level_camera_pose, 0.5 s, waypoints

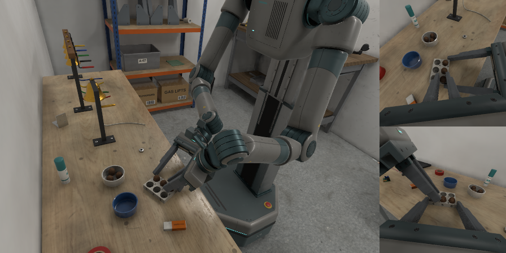R -20 565 499, -55 42 -73, -80 0 60, 89. L -11 549 466, -53 82 22, 38 0 93, 21. Camera 584, 5 57 82, 100 -9 0
R495641375445542427420500560089 L497637366447582522538500593021

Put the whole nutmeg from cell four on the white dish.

R495642375445542428420501560079 L482626369447581525542500591013
